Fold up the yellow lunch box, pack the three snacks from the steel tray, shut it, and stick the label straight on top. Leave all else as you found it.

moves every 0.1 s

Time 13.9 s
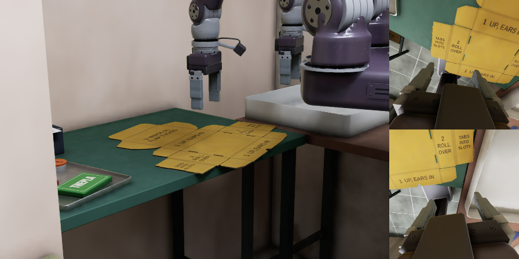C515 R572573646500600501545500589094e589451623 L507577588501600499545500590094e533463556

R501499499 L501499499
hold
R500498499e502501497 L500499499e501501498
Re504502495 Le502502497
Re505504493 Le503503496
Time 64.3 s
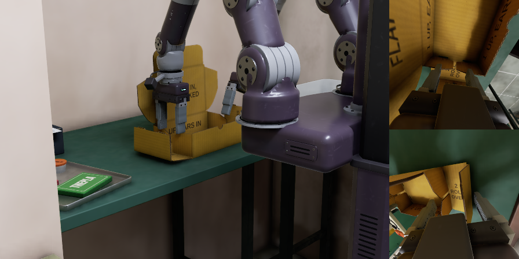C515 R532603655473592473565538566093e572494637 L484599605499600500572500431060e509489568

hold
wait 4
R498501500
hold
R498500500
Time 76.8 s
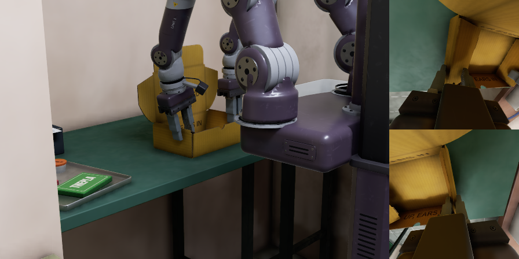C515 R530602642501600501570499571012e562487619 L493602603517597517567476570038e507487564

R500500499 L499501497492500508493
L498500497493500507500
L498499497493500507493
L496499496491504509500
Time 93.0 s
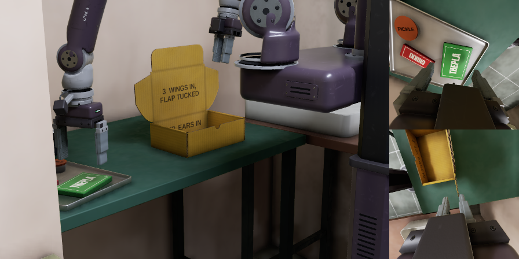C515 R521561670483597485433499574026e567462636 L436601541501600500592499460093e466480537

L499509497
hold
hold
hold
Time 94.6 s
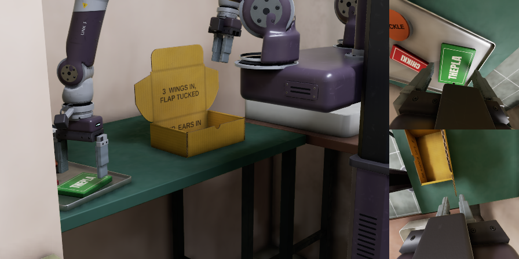C515 R521561671483597485433500574026e567462637 L437608541501600499592499461093e464486538

L503519501
L502512500
L501507500
hold
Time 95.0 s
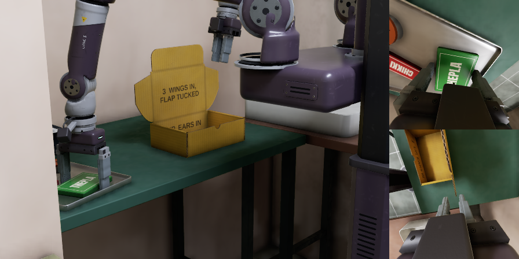C515 R521561671483597485433500574026e567462637 L437614541501600499592499461093e462491538

hold
L501501500500500500497
hold
L501501500500499500497
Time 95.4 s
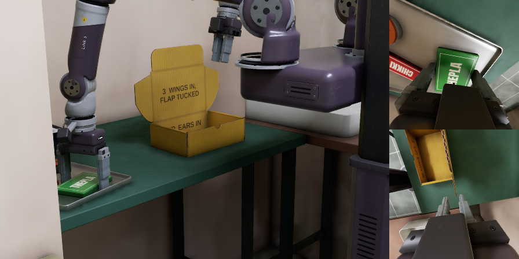C515 R521561671483597485433500574026e567462637 L437614541500600499592499461090e462491538

hold
L501501499500500500497
hold
L501501499500500500497
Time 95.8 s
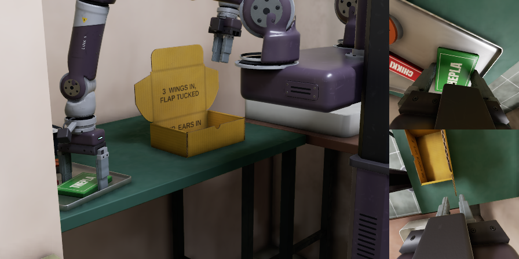C515 R521561671483597485433500574026e567462637 L437614541501600499592499461085e462491538

hold
L502500499500500500497
hold
L501500500500500500497
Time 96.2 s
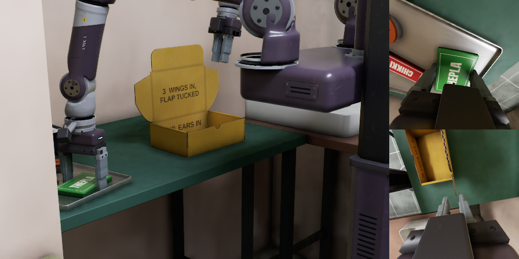C515 R521561671483597485433500574026e567462637 L437614541501600500592499461079e462491538

hold
L501501500499500500497
hold
L501501499500500500497
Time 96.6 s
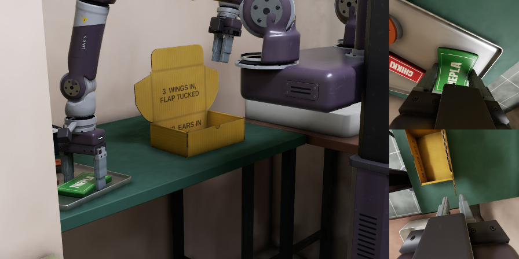C515 R521561671482597485433500574026e567462637 L437614541500600499592499461073e462491538

hold
L501501499500500500497
hold
hold
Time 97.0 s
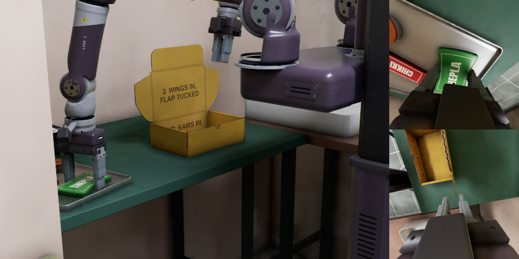C515 R521561671483597485433500574026e567462637 L437614541501600500592499461069e462491538

hold
L501500500
L501499500
L501498499500500500497
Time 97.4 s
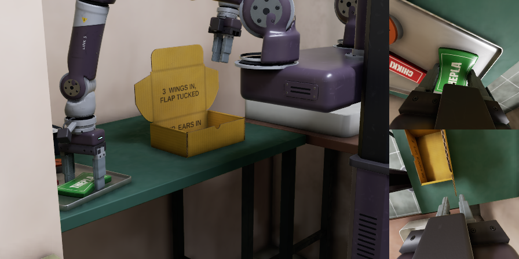C515 R521561671483597485433500574026e567462637 L437614541501600499592499461068e462491538

L502496499500500500496
L502495500
L501495500500500500497
L500495500
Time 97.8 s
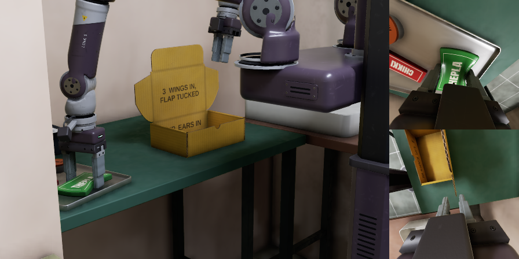C515 R521561671483597485433500574026e567462637 L437613541501600499592499461062e463490538

L500496500500500500497
L501497500
L501497500500500500497
L501497500
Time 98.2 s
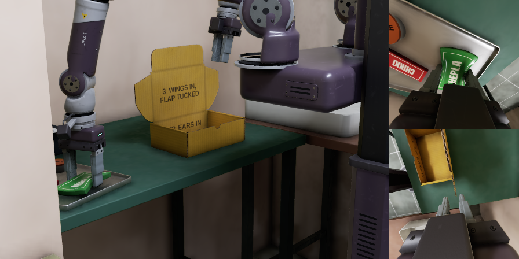C515 R521561671483597485433500574026e567462637 L437612541501600499592499461057e463489538

L501498500500500501497
hold
L501499500500500500497
hold
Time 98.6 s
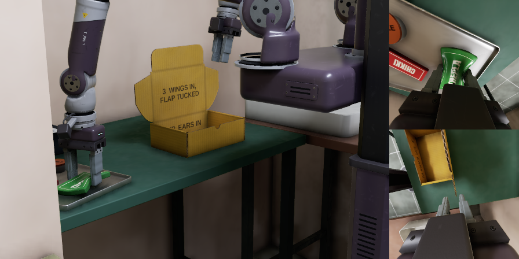C515 R521561671483597485433500574026e567462637 L437611541500600499592500461052e463489538

L501499499500500500497
hold
L501499500500500500497
hold
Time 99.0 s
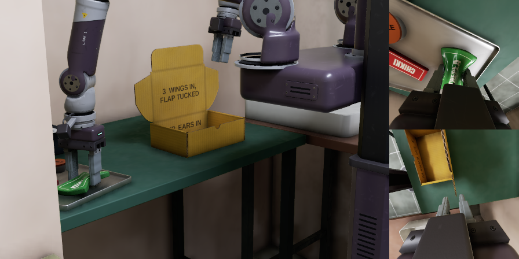C515 R521561671483597485433500574026e567462637 L437611541501600499592499461048e463489538

L501496500500500500497
L501493500
L502490500500500500497
L502485500
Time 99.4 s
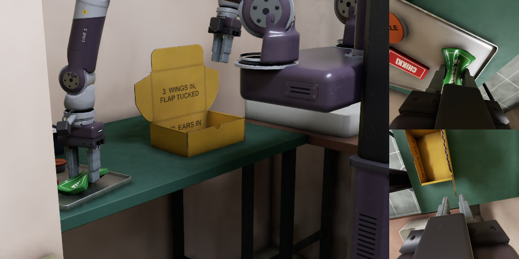C515 R521561671483597485433500574026e567462637 L437609541501600499592499461043e464487538

L502469501500500500497
L505455505500501500500
L515459518500503500500
L525471532500504500500
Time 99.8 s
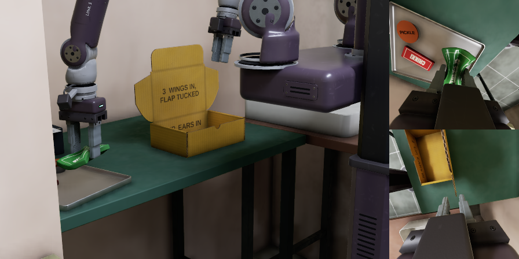C515 R521561671483597485433500574026e567462637 L440595545500600500591500460040e470474539

L531481541500505500500
L533488543500505499500
L534491544500505499500
L535491544500506499500
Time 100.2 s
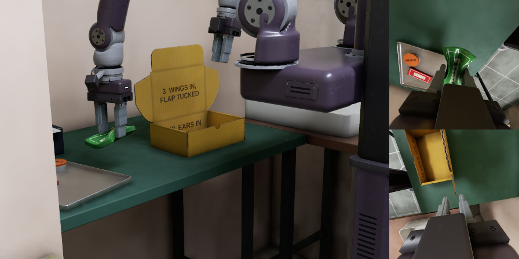C515 R521561671483597485433500574026e567462637 L453589562500600499588499453040e480467552

L535492544501506499500
L535493544501506499500
L535495544501506500500
L535496544501505500500
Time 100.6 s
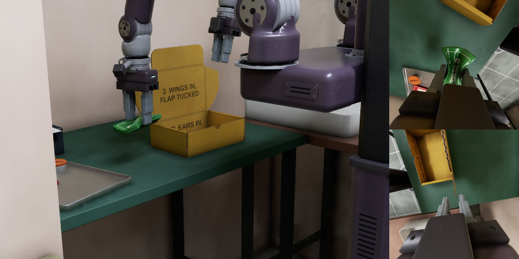C515 R521561671483597485433500574026e567462637 L467586581500600499584499445040e490464564

L536497544501505499500
L536498543501506499500
L536499543501506499500
L536499544501506499500
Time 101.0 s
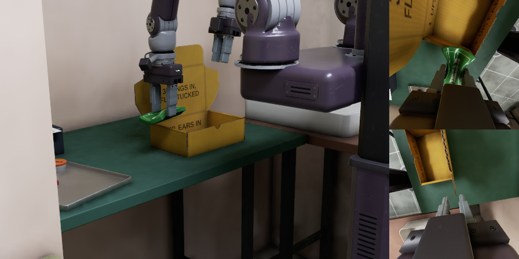C515 R521561671483597485433500574026e567462637 L482585599500600499579499439040e501465575

L535499544501506499500
L535500543501506499500
L536500544501505500500
L536499543501505500500
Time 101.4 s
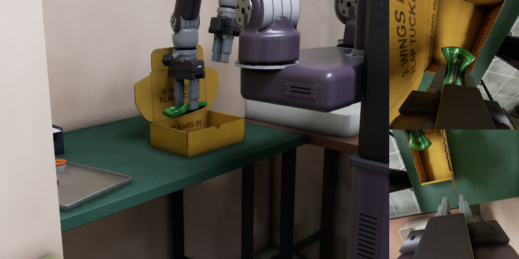C515 R521561671483597485433500574026e567462637 L496586618500600499574499432040e512469585

L536499543501506499500
L533499540501506499500
L521500525
L508499509
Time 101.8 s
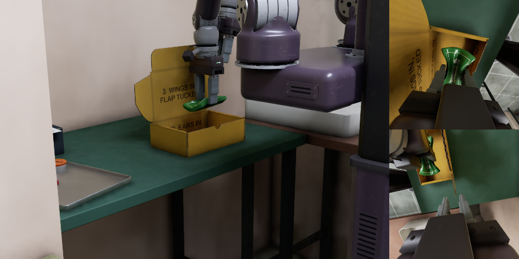C515 R522561672482597485433500574026e567462637 L509586634500600499569499427040e521474591

hold
hold
hold
hold
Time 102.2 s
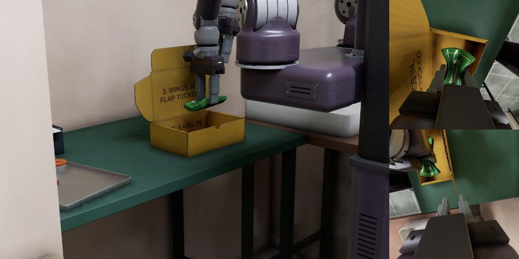C515 R521561671482597485433500574026e567462637 L509585634501600499569499427040e521474591

L500500499
hold
hold
L500499498
hold
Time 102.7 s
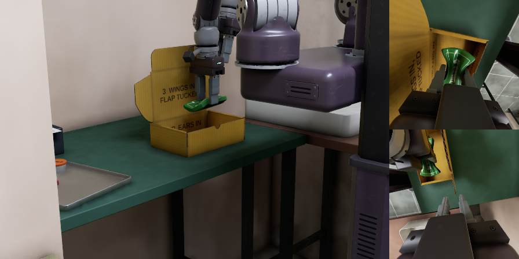C515 R522561671482597485433500574026e567462637 L509586634501600499569499427040e521474591

hold
L501517498
L501536498
L501544498
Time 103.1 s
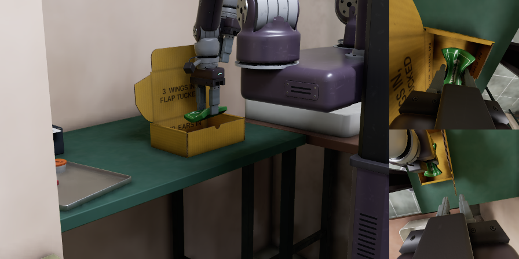C515 R522561671482597485433500574026e567462637 L509596633501600499569499427040e520479594

L501543498
L501536498
L501529498
L500517499
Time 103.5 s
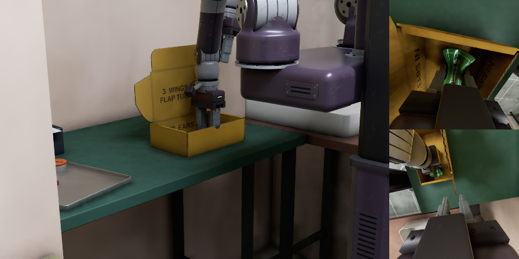C515 R522561671482597485433500574026e567462637 L510611633501600499569499427040e519492599

L500507499500500500519
L500502499
L500502499501500500540
L500501499501500500534
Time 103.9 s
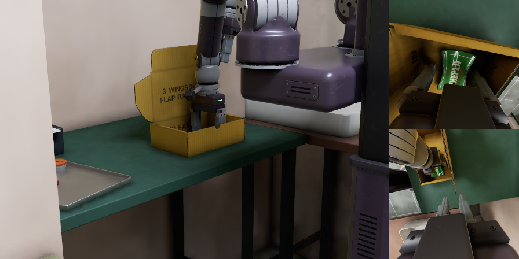C515 R522561671482597485433500574026e567462637 L510612633501600499569499427094e519494599

L500501498
hold
hold
hold
L500494499
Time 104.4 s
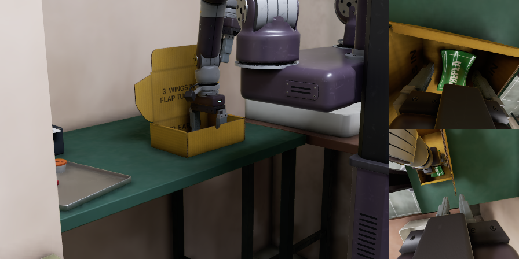C515 R522561671482597485433500574026e567462637 L510613633501600499569499427094e519494599

L500487499
L500470499
L499454498
L493451492500498500500
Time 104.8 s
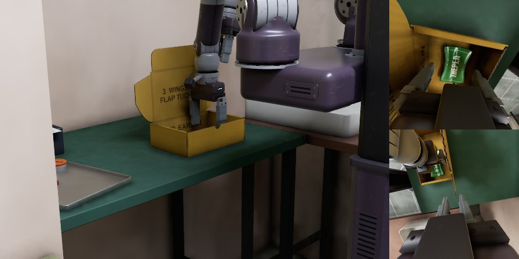C515 R522561672482597485433500574026e567462637 L509601633501600500569499427094e519484596

L484459483499496500494
L473475473499494500500
L465490464500491500491
L461497460500490500500
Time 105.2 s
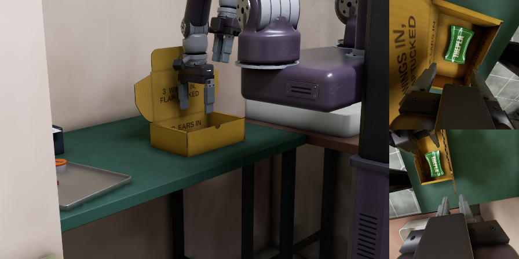C515 R522561671482597485433500574026e567462637 L499590623501600500575499434083e513473588

L461498460499490500496
L461498459499490501500
L461498459499490501495
L461497460499490501500
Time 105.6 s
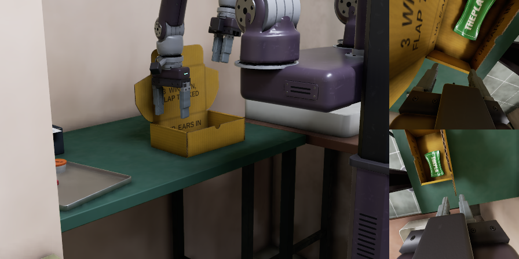C515 R522561671482597485433500574026e567462637 L482589607501600500584499445074e501470579

L461498459499490500494
L460499460500490500500
L459499462499489501500
L456500466499488501500
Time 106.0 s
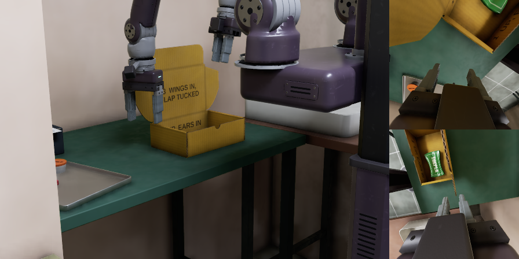C515 R521561671482597485433500574026e567462637 L465589590501600500591499459068e490469568

L454502470499488501500
L451504474499487501500
L449505477499486501500
L449505480500486501500
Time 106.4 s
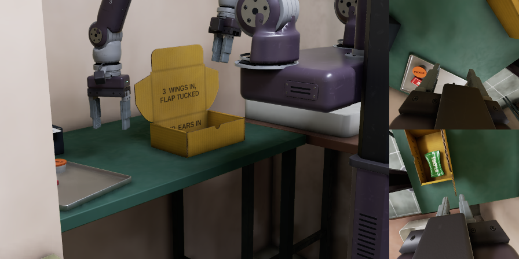C515 R521561671482597485433500574026e567462637 L445590580502600499597498477068e479475560

L449506481500486501500
L448506482500486501500
L449508483499486501500
L457517485499488501500
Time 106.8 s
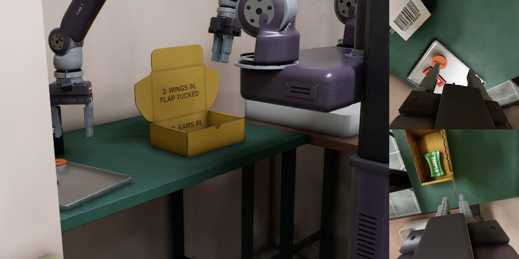C515 R521561671482597485433499574026e567462637 L423593572502600499600498497068e468487554

L468525489500491502500
L483519494500495502500
L495507497
hold
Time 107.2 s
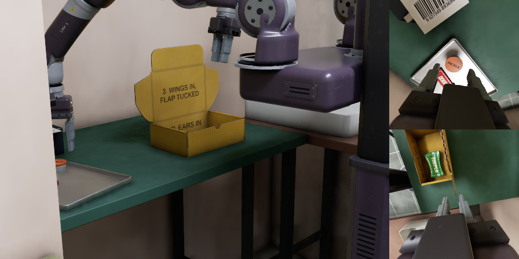C515 R521561671483597485433500574026e567462637 L414601569501600499600499506068e464498552

hold
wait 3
L501499500
hold
hold
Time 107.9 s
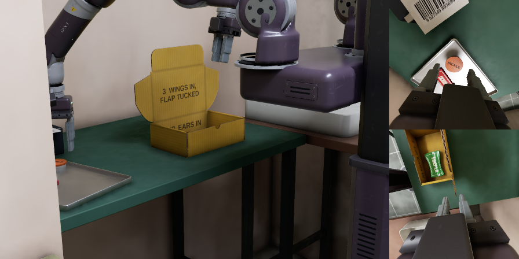C515 R521561671483597485433500574026e567462637 L414601569501600499600499505068e464498552

L501515501500500500497
L501530501500500500496
L501526501
L501513500
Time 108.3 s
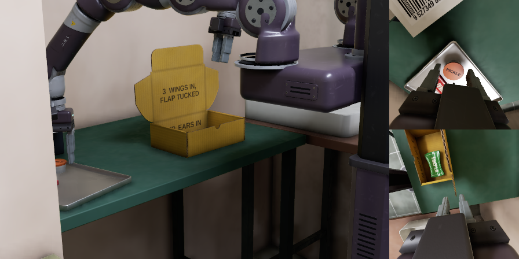C515 R521561671483597485433500574026e567462637 L414610570501600499600499505064e463505553

hold
hold
hold
L501499500500500500497
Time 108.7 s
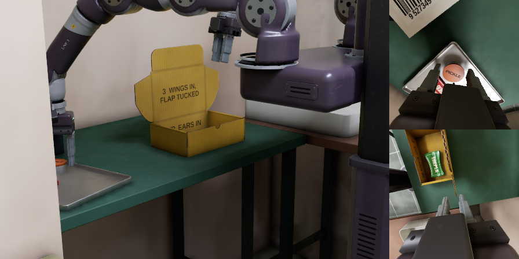C515 R521561671483597485433500574026e567462637 L414611570501600499600499505064e463506553

L501500500500500500496
hold
L501498500500500500497
hold
